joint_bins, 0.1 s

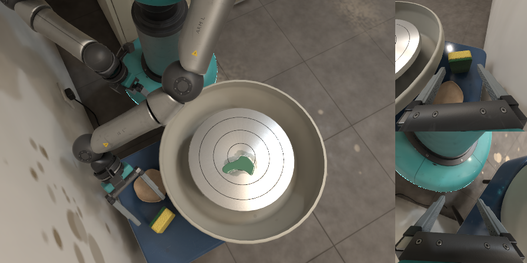R joints 19 39 -72 118 41 -70 84, 186 -14 39, -8 34 -94, 26 92 31, 80. L joints 50 0 -77 48 6 -94 -58, 513 130 95, 36 68 -64, 90 -42 7, 80. Torso joints 8. Camera 525 263 903, -30 -8 -95, -29 96 1

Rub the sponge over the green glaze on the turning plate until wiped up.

128 128 128 128 128 128 128 255 128 127 128 118 128 137 127 253 128
